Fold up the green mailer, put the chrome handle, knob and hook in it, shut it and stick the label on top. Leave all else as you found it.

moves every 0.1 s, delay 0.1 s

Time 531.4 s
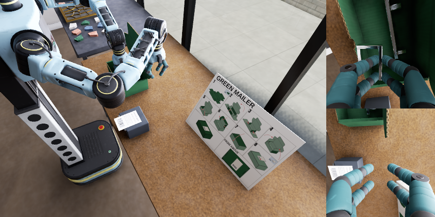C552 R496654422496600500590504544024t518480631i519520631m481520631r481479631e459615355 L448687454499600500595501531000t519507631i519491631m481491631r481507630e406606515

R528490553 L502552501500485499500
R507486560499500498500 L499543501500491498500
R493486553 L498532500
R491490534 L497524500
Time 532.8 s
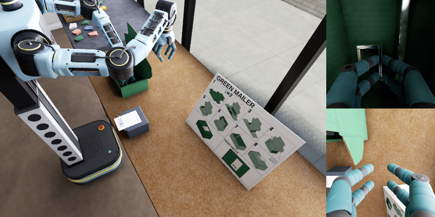C552 R503649445497600498590504544024t518480631i519520631m481520631r481479631e464611383 L449709455500600500588500547000t519507631i519492631m481491631r481507630e406620508

hold
hold
hold
L500500501t500492497i500515493m500513494r500486493
L500500501499500500500t500499500i500499500m500501500r500501500
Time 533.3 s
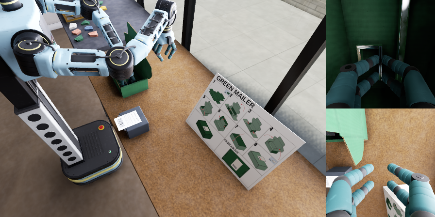C552 R503649445497600498590504544024t518480631i519520631m481520631r481479631e464611384 L449709455500600500588500547000t519507631i519491631m481491631r481507630e406620508

Lt500502500i500498500m500498500r500502500
Lt500504500i500496500m500496500r500504500
Lt500507500i500495500m500494500r500505500
Lt500507500i500495500r500505500
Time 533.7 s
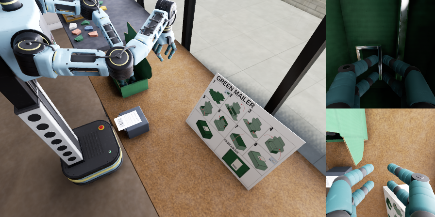C552 R503649445497600498590504544024t518480631i519520631m481520631r481479631e464611384 L450709455500600500588500547006t519510631i519488631m481488631r481511631e406620508

Lt500507500i500495500m500497500r500503500
Li500496500
Lt500503500i500497500
Lt500502500
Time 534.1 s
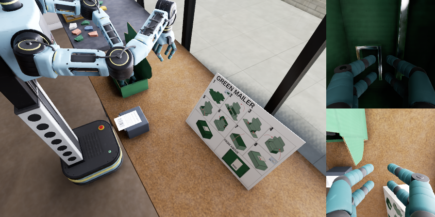C552 R503649445497600498590504544024t518480631i519520631m481520631r481479631e464611384 L450709455500600500588500547018t519517631i519483631m481485631r481515631e406620508

Rt500492500i500508500m500508500r500493500 L498491500t500497499i500506498m500506498r500495498
L499476500t500492497i500513495m500512495r500488495
L499459501t500487495i500520492m500519492r500482492
Rm500503500 L499446501t500489496m500515493
L496442506t500505503i500492504m500491503r500509504
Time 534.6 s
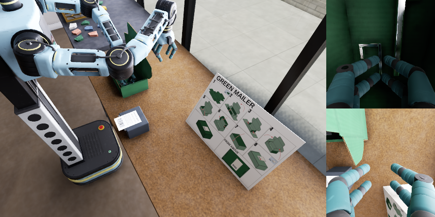C552 R503649445497600499590504544038t518473631i519527632m481527631r481473631e464611384 L450703455500600500588500547001t519510628i519493627m481494628r481506627e406617510

L493443514
L486454530
L479471547500499501500e476476543
Re500497500 L473486561m500498501e467483549
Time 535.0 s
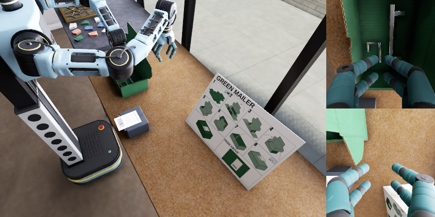C552 R503649445497600499590504544040t518472631i519528631m481528631r481472631e464611384 L448684459501600499588499547011t519514631i519487630m481487630r481513631e404606518

L470494567
L469496569
L469497569501499501500
L469497569
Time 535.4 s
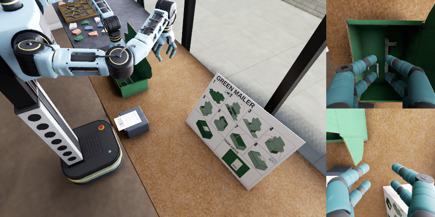C552 R503649445497600499590504544040t518472631i519528631m481528631r481472631e464610383 L439681480501600499588500547013t519515631i519486631m481485631r481515631e391601535

L470497569501499501500
L470498569
L470498569501499501500
L473500569e447498517
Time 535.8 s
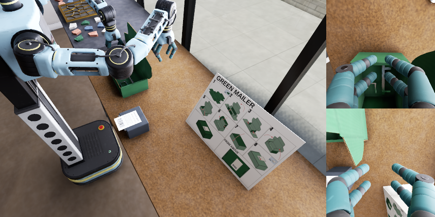C552 R503649445497600498590504544040t518472631i519528631m481528631r481472631e464610383 L429680503501600499588500548013t519515631i519486631m481485631r481515631e371600548

L480503570501499501500e457500511
L494511568e476501505
L513519563501499501500
L530526556
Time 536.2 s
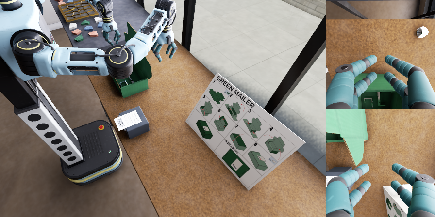C552 R503649445497600498590504544040t518472631i519528631m481528631r481472631e464610383 L423681527500600499587500549013t519515631i519485631m481485631r481515631e355600553

L542531549501499500500
L547533545
L549534543
L540527534
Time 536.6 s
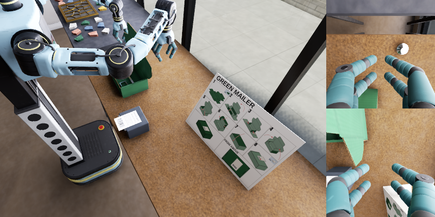C552 R503649446497600498590504544040t518472631i519528631m481528631r481472631e464610383 L435691545499600499587502550014t519515631i519485631m481485631r481515631e365604550

L525517520
hold
L502501502
hold
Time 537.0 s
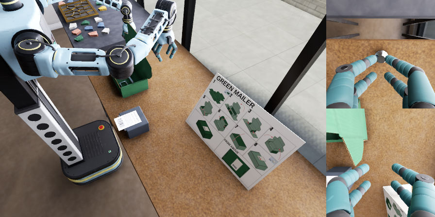C552 R503649446497600498590504544040t518472631i519528631m481528631r481472631e464610383 L445698553499600499587501550014t519515631i519485631m481485631r481515631e376610545

hold
hold
hold
R499500498 L500500499
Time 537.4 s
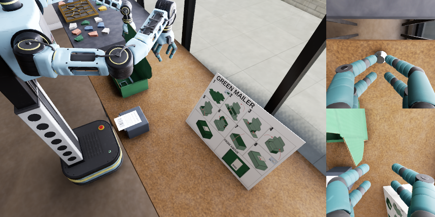C552 R503649445497600498590504544040t518472631i519528631m481528631r481472631e464610383 L445698554500600500587500550014t519515631i519485631m481485631r481515631e376610545

R499500498 L500499499
hold
hold
hold
L499513499t500506500i500494500m500494500r500506500
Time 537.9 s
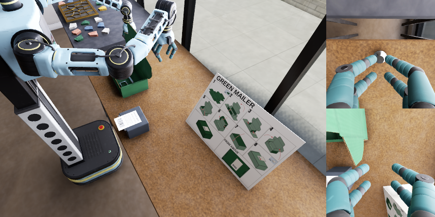C552 R503649445497600498590504544040t518472631i519528631m481528631r481472631e464610383 L446698554500600500587500550014t519515631i519485631m481485631r481515631e376610545

L499526499500499500500t500511500i500488500m500489500r500511500
L498530499
R500500499 L499524499i500493500
L499518499
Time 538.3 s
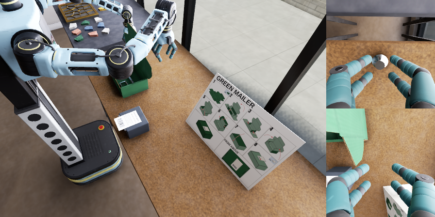C552 R503649445497600498590504544040t518472631i519528631m481528631r481472631e464610383 L446705554499600500586501551033t519525631i519476631m481476631r481524631e378614543

L499514499
L499509499
hold
hold
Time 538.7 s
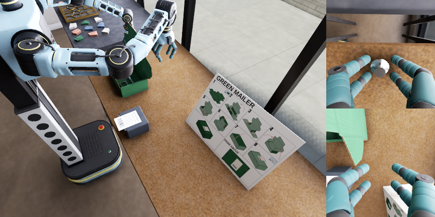C552 R503649445497600498590504544040t518472631i519528631m481528631r481472631e464610383 L446710554500600500586500551036t519526631i519474631m481474631r481526631e380617542

hold
Lt500495500i500505500m500505500r500495500
hold
Lt500495500i500505500m500505500
Lt500495500i500505500m500505500r500495500
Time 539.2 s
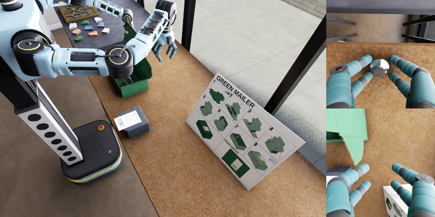C552 R504649445497600498590504544040t518472631i519528631m481528631r481472631e464610383 L446710554500600500586500551028t519522631i519478631m481477631r481523631e380617542

Lt500495500i500505500m500505500r500495500
Lt500495500i500505500m500505500r500495500
Lt500495500i500505500m500505500r500495500
Lt500495500i500501500m500505500r500494500
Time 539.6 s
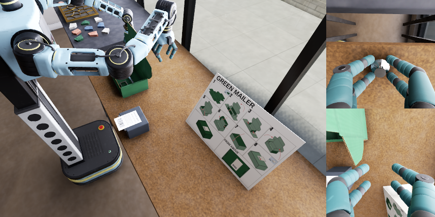C552 R503649445497600498590504544040t518472631i519528631m481528631r481472631e464610383 L446710554500600500586500551018t519516631i519482631m481482631r481519631e380617542

Lt500500499m500501500
Lt500501500i500499500r500494500
Lt500496498i500506498m500505498r500496498
L498501499t500491497i500513495m500513495r500489495
Lt500486495i500520492m500520492r500482492
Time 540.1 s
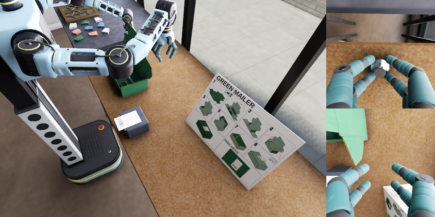C552 R504649445497600498590504544040t518472631i519528631m481528631r481472631e464610383 L446710554500600500586500551017t519515631i519482631m481483631r481515632e380617542

Li500519492m500520491r500481491
Lr500482492
Li500514494m500514494r500486494
Li500515494m500515494r500486494
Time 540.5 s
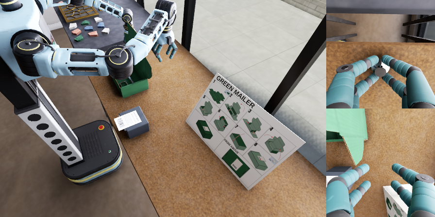C552 R503649445497600499590503544040t518472631i519528631m481528631r481472631e464610383 L446710554500600500586500551004t520509629i519489629m481489629r481510629e380617542

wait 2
L499487499
L497471498500501500500
L491457490500505500500
L481452480500511500500
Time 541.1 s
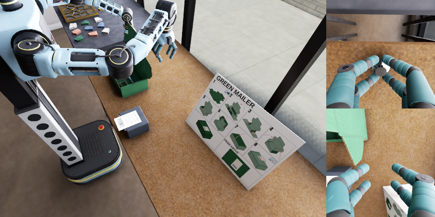C552 R504649445497600498590504544040t518472631i519528631m481528631r481472631e464610383 L446707553500600500586500550003t520509629i519490630m481491629r481511630e378615543

L469459465500519500500e469470518
R498499498 L460467455500526500500e466475516
L455474448499531501500
L453477446499535501500
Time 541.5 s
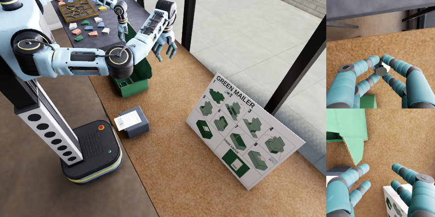C552 R503649445497600498590504544040t518472631i519528631m481528631r481472631e464610383 L437693544501600501594499534003t520509629i519490630m481491629r481511630e367605550

L452478445499537501500
L453478444499539501500
L457478442499540501500
L465480439499540501500
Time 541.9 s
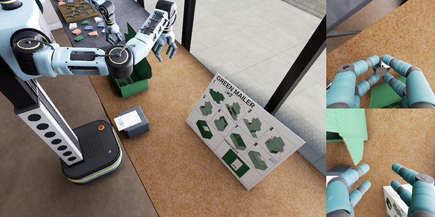C552 R503649445497600498590504544040t518472631i519528631m481528631r481472631e464610383 L422685526501600501600499493003t520509629i519490630m481491629r481511630e355601553

L483486435500540501500e522493496
L501492432500540502500e548494489
L520498432500539501500e567494480
L531501434499537501500
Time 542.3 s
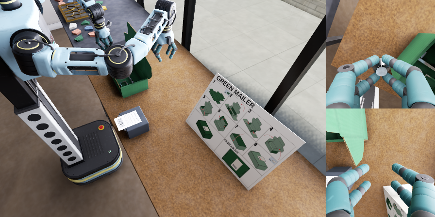C552 R503649445497600498590504544040t518472631i519528631m481528631r481472631e464610383 L414680506501600501586500449003t520509629i519490630m481491629r481511630e360599552

L537503435499533500500
L537507437499530500500
L531519447499522500500
L523534461499515499500
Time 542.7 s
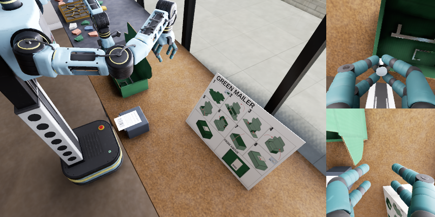C552 R504649445497600498590504544040t518472631i519528631m481528631r481472631e464610383 L426681484499600501559501419003t520509629i519490630m481491629r481511630e383599541

L513548477499508499500
L506555490
L501551497
L499542499
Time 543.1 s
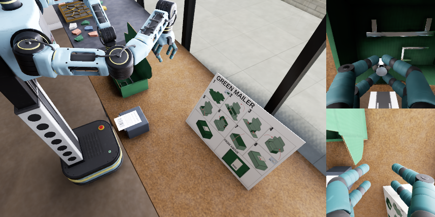C552 R504649445497600498590504544040t518472631i519528631m481528631r481472631e464610383 L432695474499600500548501412003t520509629i519490630m481491629r481511630e394608532

L498531500e504516492
L499523500
L499514500
hold
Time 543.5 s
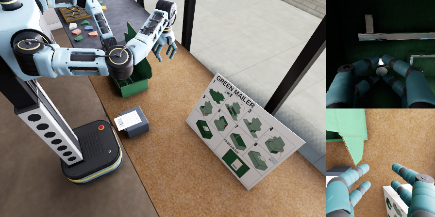C552 R504649445497600498590504544040t518472631i519528631m481528631r481472631e464610383 L432708474499600500547500412003t520509629i519490630m481491629r481511630e395615529

hold
hold
hold
L500500500
hold
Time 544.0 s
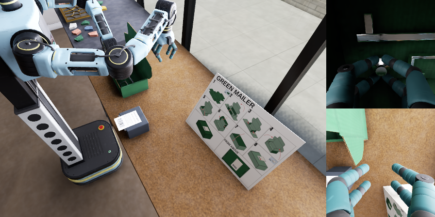C552 R503649445497600498590504544040t518472631i519528631m481528631r481472631e464610383 L432708474500600500547500412003t520509629i519490630m481491629r481511630e395615529

hold
hold
hold
L499499500
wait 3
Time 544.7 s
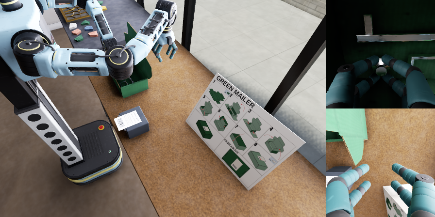C552 R504649445497600498590504544040t518472631i519528631m481528631r481472631e464610383 L433708474500600500547500412003t520509629i519490630m481491629r481511630e395615529

L499500500i500513493m500512493
L498502500t499496498i500508496m500507496r500490495
L497504500t499506501i500497500m500496500r500502499
Lt499513502i500488502m500487502r500511501
Lt499515502i500486502m500485502r500513502
Lt499514502i500485502r500514502
Lt499508501i500492501
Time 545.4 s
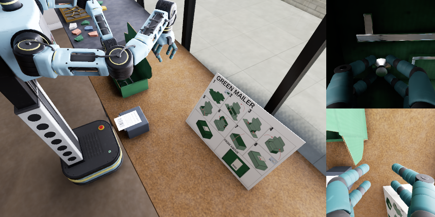C552 R504649445497600498590504544040t518472631i519528631m481528631r481472631e464610383 L432709474500600500547500412021t520519631i519482631m481482630r481518630e395615529

Li500496500m500498500r500504500
Lt499502500r500499500
Lr500499500
Lt500496499i500507499m500506499r500494499
Lt500491498i500512497m500511497r500489497
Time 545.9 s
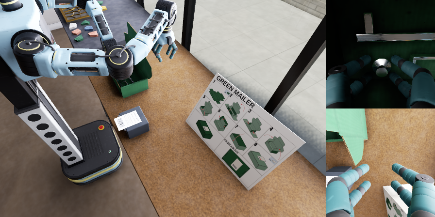C552 R504649445497600498590504544040t518472631i519528631m481528631r481472631e464610383 L432709474500600500547500412035t518526631i519475631m481477631r481524631e395615529

Lt500489497i500516495m500515495r500485495
Lt500501501i500497501m500496501r500503501
Li500492502
Lt500507502i500489503m500488503r500511503
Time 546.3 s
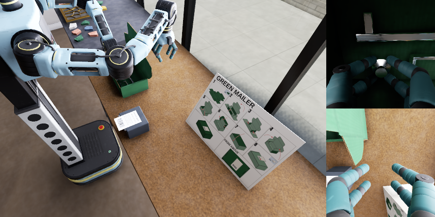C552 R504649445497600498590504544040t518472631i519528631m481528631r481472631e464610383 L432709474500600500547500412017t518518629i519485629m481487628r481515628e395616529

Lt500503500i500494501m500494501r500505501
L499493499t500503500
L499478499t500502500r500501500
L499460500t500501500i500501500
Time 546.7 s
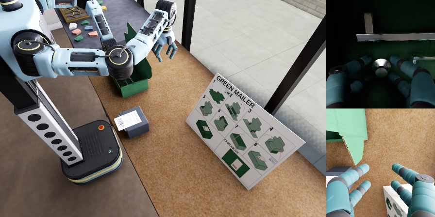C552 R504649445497600498590504544040t518472631i519528631m481528631r481472631e464610383 L432709474500600500547500412032t518524631i519476631m481476631r481524631e395615529

L500447500t500499500i500501500
L499440500500498501500t500499500
L500436500498494504500
L500433500496489508500
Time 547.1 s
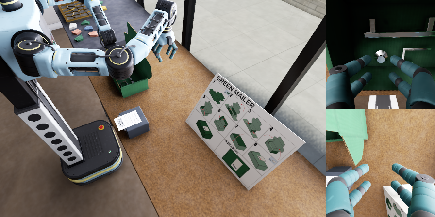C552 R504649445497600498590504544040t518472631i519528631m481528631r481472631e464610383 L432694474500600500548500412032t518524631i519476631m481476631r481524631e394607532

L500429500493483512500
L500427501490477515500e490474508
L500425501487472517500
L500425501484469517500
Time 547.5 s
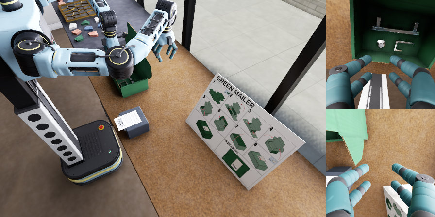C552 R504649445497600498590504544040t518472631i519528631m481528631r481472631e464610383 L432670474490599492562500422032t518524631i519476631m481476631r481524631e390598536

L500425502481467516500
L501426505478466515500
L505428511476465514500
L512437522475464512500
